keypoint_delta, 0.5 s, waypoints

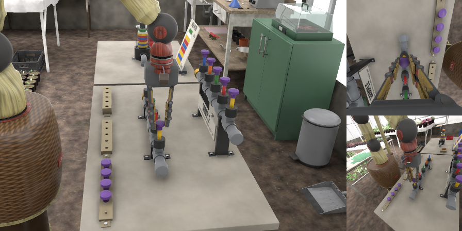R -20 531 991, 0 100 0, -99 0 -16, 30. Camera 697, 2 46 89, 100 -4 0

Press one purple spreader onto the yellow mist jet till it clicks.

R499513500489501499506501502
